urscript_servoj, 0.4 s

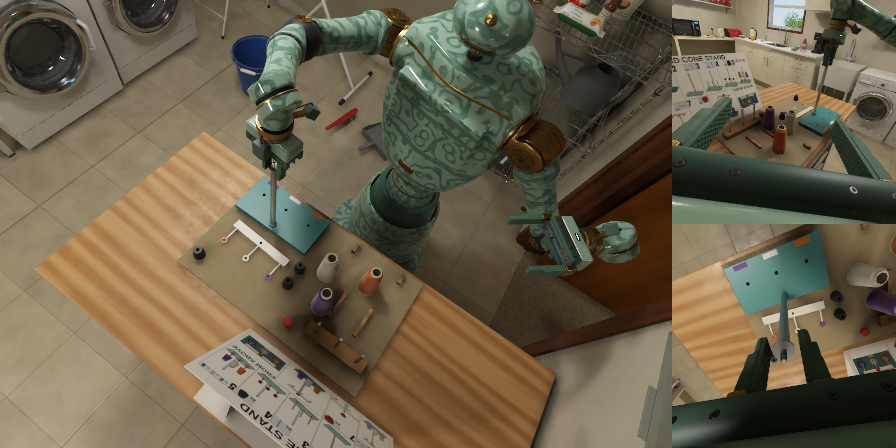R joints 114 12 -81 54 -138 138 166, 596 -108 291, 0 0 -100, -9 100 0, 31. L joints -3 33 71 137 -92 95 -58, 324 368 318, 76 -65 -7, -65 -75 -11, 110. Torso joints 286. Base. Camera 919 269 994, -42 -24 -88, -71 69 15
servoj([1.9940, 0.2085, -1.4154, 0.9467, -2.4030, 2.4124, 2.9016]) # right
rq_move(183) # right
servoj([-0.0545, 0.5818, 1.2316, 2.3924, -1.6003, 1.6647, -1.0135]) # left
rq_move(0) # left
set_torso([0.286])
set_base([0.000, 0.000, 0.0000])

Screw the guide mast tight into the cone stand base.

servoj([2.0249, 0.2163, -1.4919, 0.9546, -2.2871, 2.3415, 2.3874]) # right
set_base([0.000, 0.000, -0.0002])
